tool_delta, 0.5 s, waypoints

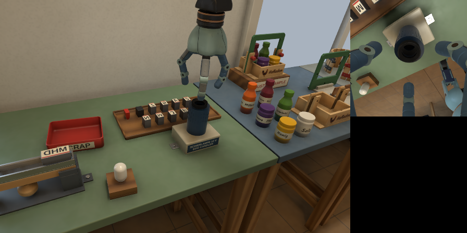R 84 276 571, 0 100 1, 81 0 -58, 80, tips 0 -48 147, 42 24 147, -41 24 147. Base. Camera 453, 3 55 84, 100 -6 0

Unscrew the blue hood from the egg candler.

R496503527500500499483t500509500i492495500m508496500 B500500500
